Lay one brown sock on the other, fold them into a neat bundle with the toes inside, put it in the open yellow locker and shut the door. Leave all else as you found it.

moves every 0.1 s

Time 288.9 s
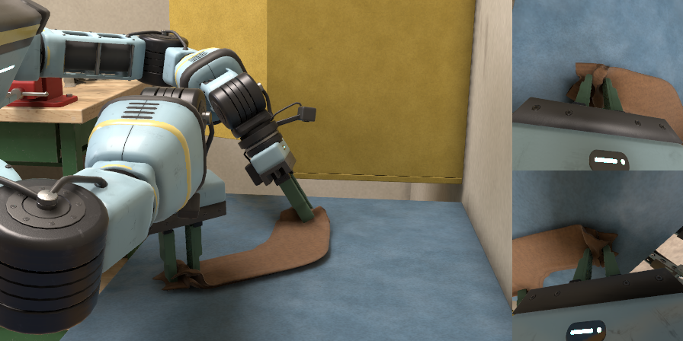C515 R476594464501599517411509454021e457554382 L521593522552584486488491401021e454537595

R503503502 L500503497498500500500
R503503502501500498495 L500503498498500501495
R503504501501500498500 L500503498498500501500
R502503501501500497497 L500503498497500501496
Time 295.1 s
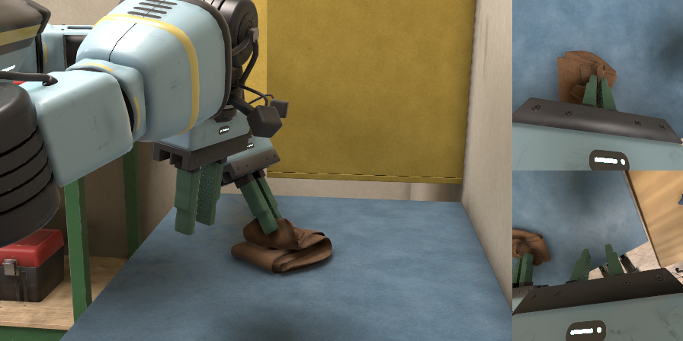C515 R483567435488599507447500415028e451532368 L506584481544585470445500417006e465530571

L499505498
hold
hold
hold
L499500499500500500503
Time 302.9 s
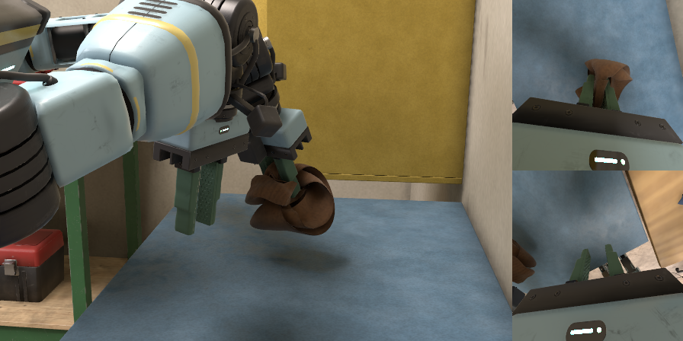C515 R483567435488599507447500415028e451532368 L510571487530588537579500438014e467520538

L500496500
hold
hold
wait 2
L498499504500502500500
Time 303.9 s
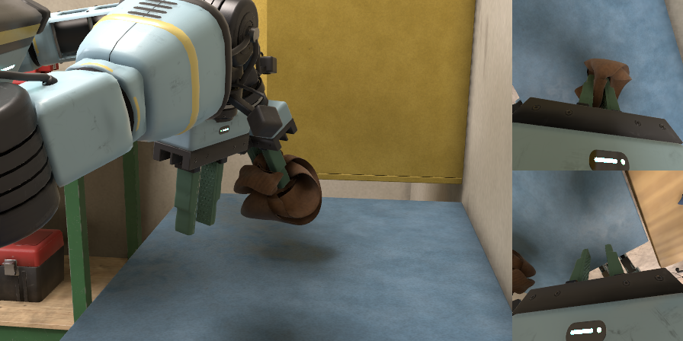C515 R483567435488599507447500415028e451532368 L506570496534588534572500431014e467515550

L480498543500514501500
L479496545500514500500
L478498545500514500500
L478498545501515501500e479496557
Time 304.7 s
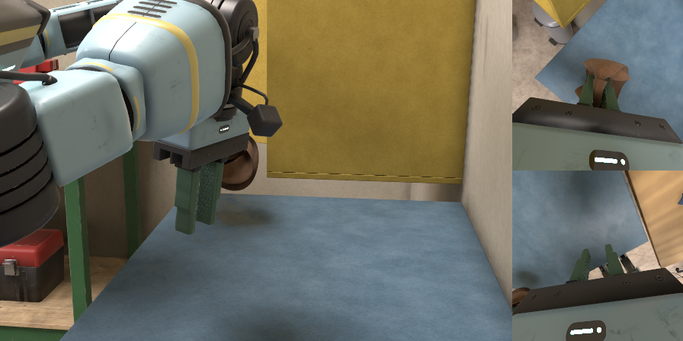C515 R483567435488599507447500415028e451532368 L487568535545588517536499407014e449513601

L487498546500513500500
L493499548501511500500
L499499549501510500500
L502500549501509500500
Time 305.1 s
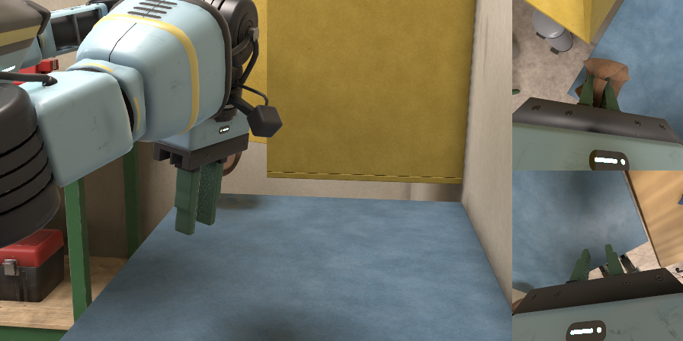C515 R483567435488599507447500415028e451532368 L483567556548588509519500402014e426519622

L504500550500508500500
L506500550500509500500
L506500549501509500500
L508500546501508500500
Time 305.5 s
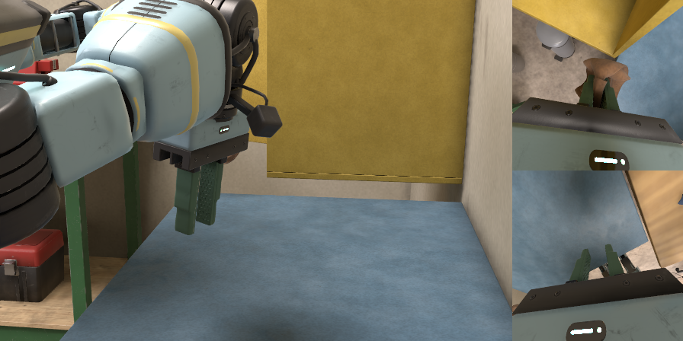C515 R483567435488599507447500415028e451532368 L485568578548588503506500400014e405524631

L513500540501508500500
L522501530501508500500
L531501520500508500500e511497499
L539501511500508500500e524494495
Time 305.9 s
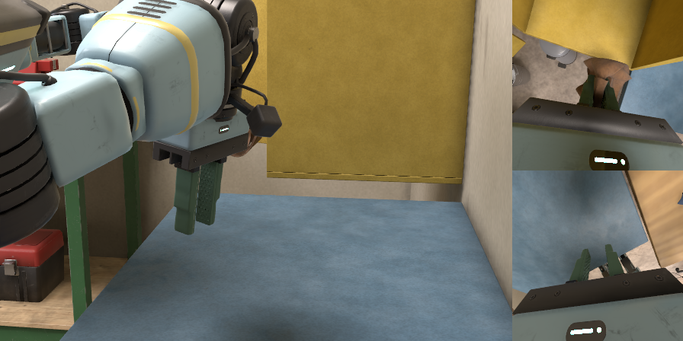C515 R483567435488599507447500415028e451532368 L495568592548588497494500400014e402525631

L544501504501507499500e534493492
L546503501501506499500e537494488
L547502500500507499500
L547501500500507500500
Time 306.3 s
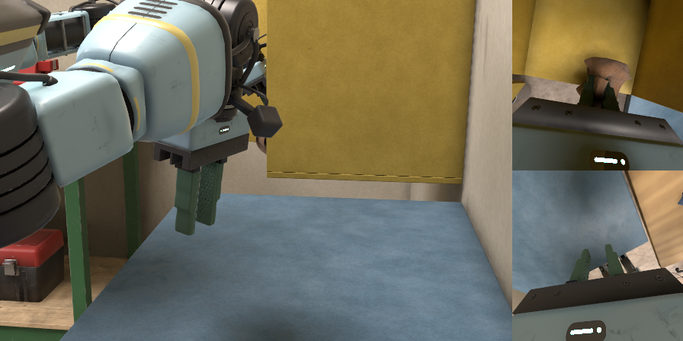C515 R483567435488599507447500415028e451532368 L515569594547588492483500401014e418523626

L547502500501507500500
L547502499501507499500
L545504499500506499500
L541507499500505500500e535501473
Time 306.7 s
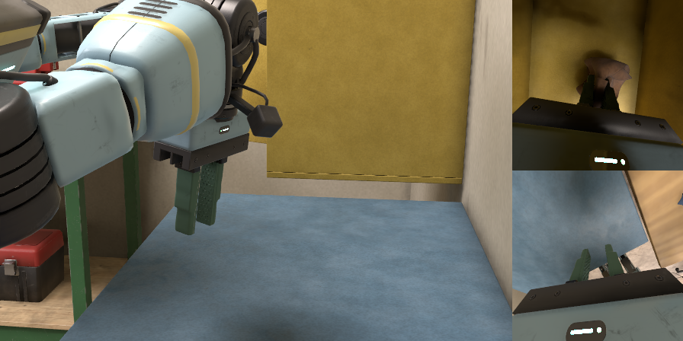C515 R483567435488599507447500415028e451532368 L535570594546588487474500403014e435523616

L537511498500504500500
L529514497
L521518497
L513517497
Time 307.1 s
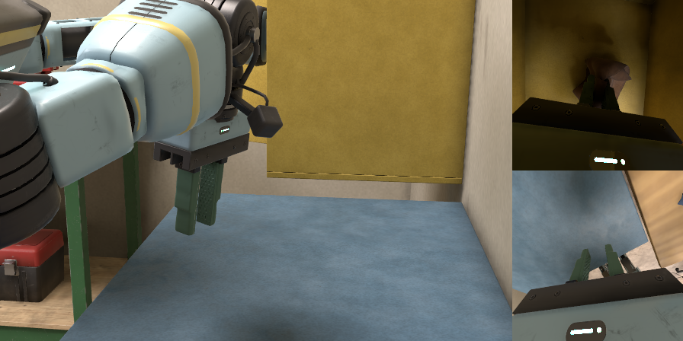C515 R483567435488599507447500415028e451532368 L548576593546588485471500404014e447526605

L507515498
L503511499
L500507500501501500500
hold
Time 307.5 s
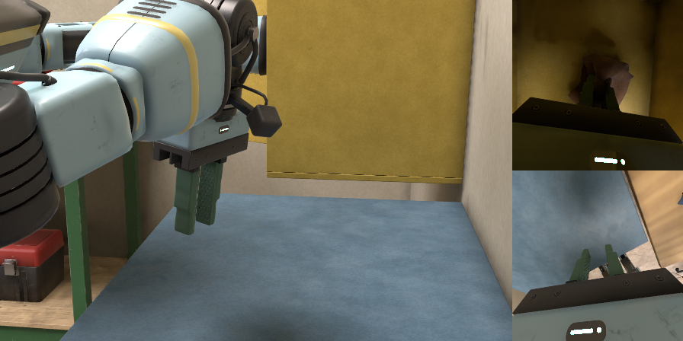C515 R483567435488599507447500415028e451532368 L550580593546587486470500405014e448528603

hold
hold
L500504500499500500510
L500503500499500500522
L499502501500500499500
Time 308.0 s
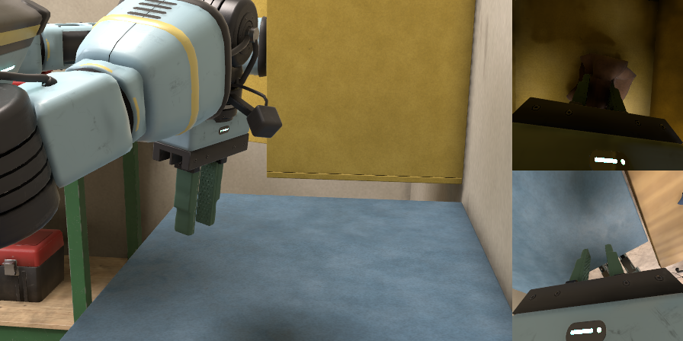C515 R483567435488599507447500415028e451532368 L550581593547587485470500405035e448529604

L500499500500500498514
hold
L500499500499500499514
L500498500
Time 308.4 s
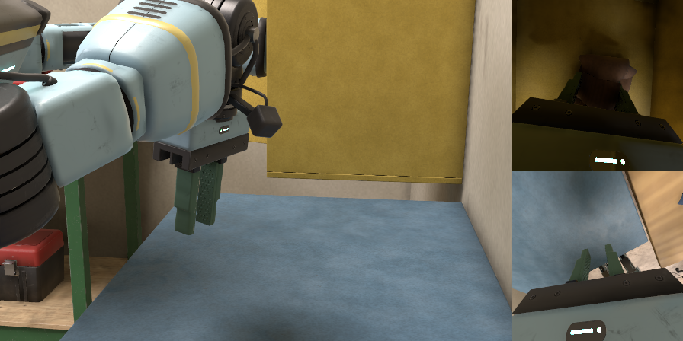C515 R483567435488599507447500415028e451532368 L550580593549586485470500405063e447529605

L499498500500500499513
L499498500500500498500
L500498501
L500495500
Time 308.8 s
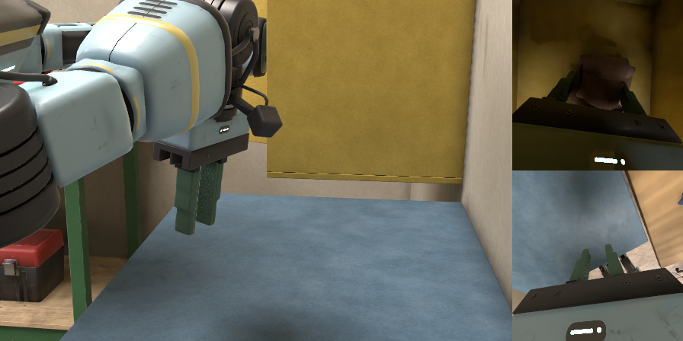C515 R483567435488599507447500415028e451532368 L550580593550585485470500405076e446529606

L500490499500500500503
L498483500
L495477501500500501500
L487474502500500502500e492484508
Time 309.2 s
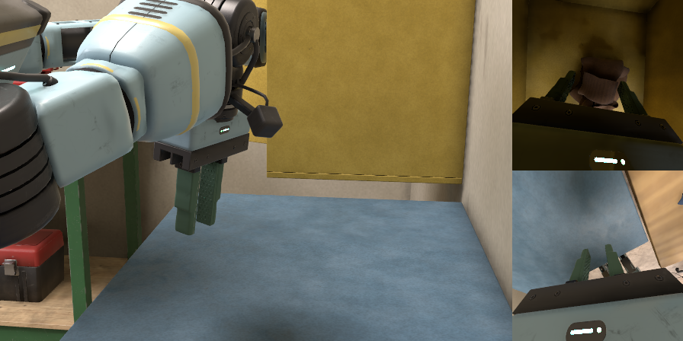C515 R483567435488599507447500415028e451532368 L549572593550585485470500405079e445526607

L478476504500500502500
L467480507
L459486509
L454488510499500498500
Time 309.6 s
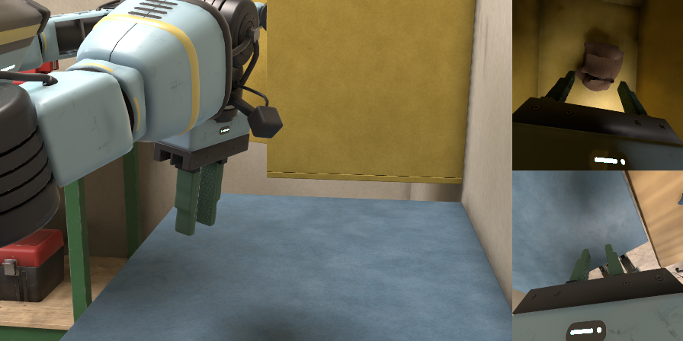C515 R483567435488599507447500415028e451532368 L535564596549586485471500404079e433521617

L451490510498501496500
L449490511498501495500
L450490511498500495500
L455491509498500496500
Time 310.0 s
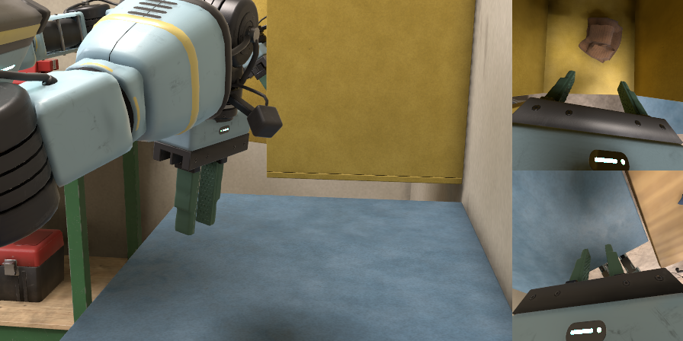C515 R483567435488599507447500415028e451532368 L513559600555582483470500404079e410524629

L462492508498500497500
L473495506499500498500
L484497503
L493499501
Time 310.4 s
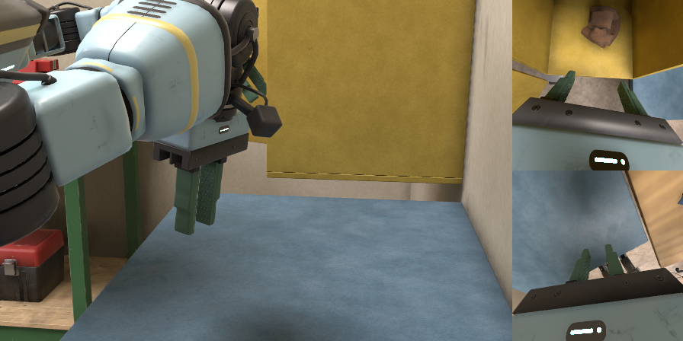C515 R483567435488599507447500415028e451532368 L501556603558579482471500404079e396526633

hold
hold
L496498504499501499500
L491495508499500497491
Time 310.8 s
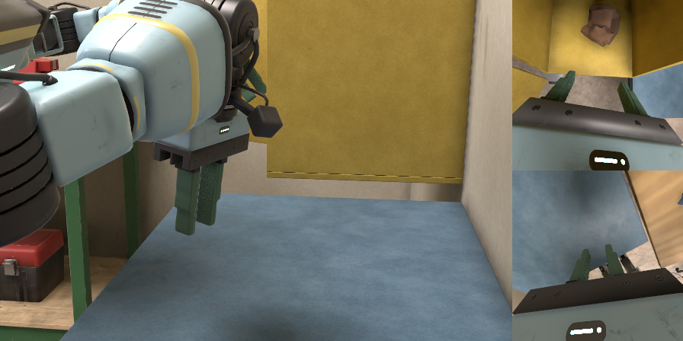C515 R483567435488599507447500415028e451532368 L500556604558579481470500405079e394526633

L483492515498500495500
L476488521498500493483
L470485528497500492500e456510500
Re500503500 L466484531497500491490e454515497
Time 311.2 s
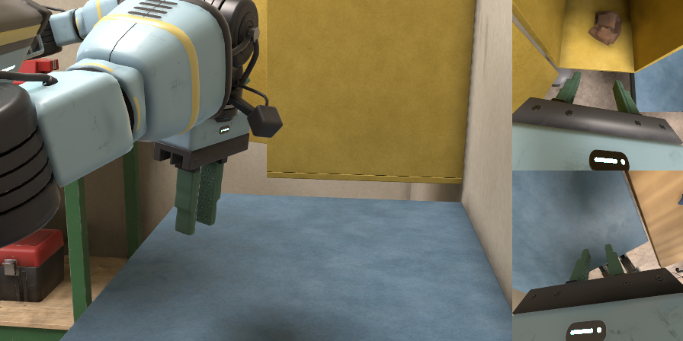C515 R483567435488599507447500415028e451532368 L490551613566572479470499405060e379528633

L464483532497500491500
L464482531496500491490
L464484532496500491500
L465483532497500490490
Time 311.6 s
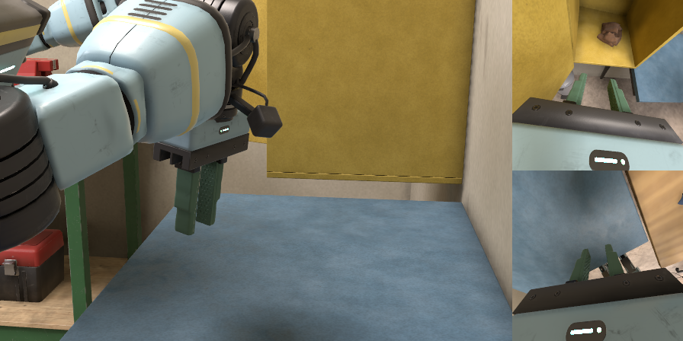C515 R483567435488599507447500415028e451533368 L473543627576561475470498405039e360535630

L464483532497500491500e472518488
L464483533497500491490e479519489
L464483533497500491500
L464483532497500491491
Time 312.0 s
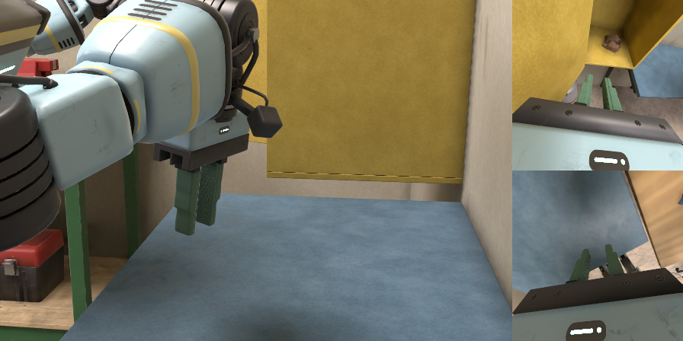C515 R483567435488599507447500415028e451533368 L457536641584548473470498405019e350543625

L464482531496500490500
L465482532496499490496
L470483535496499490500
L478483537497500490495e511505504
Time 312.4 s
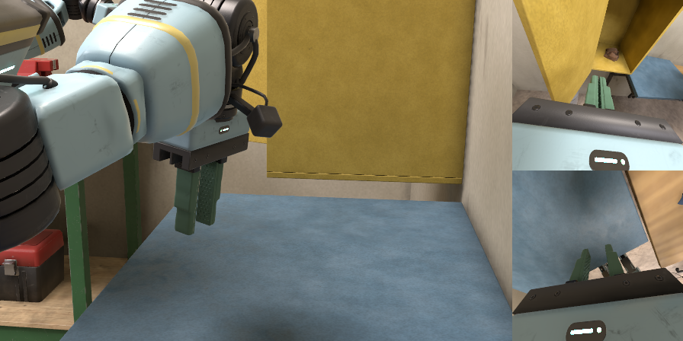C515 R483567435488599507447500415028e451533368 L442528656590532471470497405002e347547622

L489483540496500489500
L499484542495500487500e523490513
L509486543496500488500e528481515
L516488541497499489500
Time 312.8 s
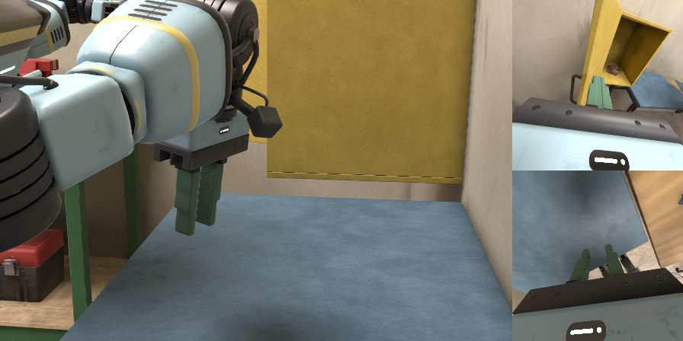C515 R483567435488599507447500415028e451533368 L440521674594513469469497405000e357543628

L525491536497499492500
L531495528498499495500
L534497515
L533499505
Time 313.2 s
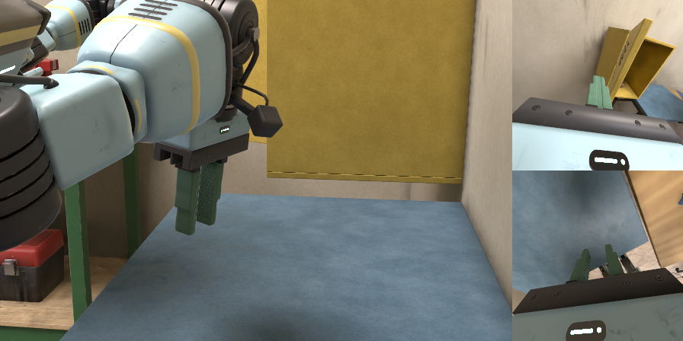C515 R483567435488599507447500415028e451533368 L452518686595504469469497405000e374534633

L529500496
L522501491
L514501491
L508500493
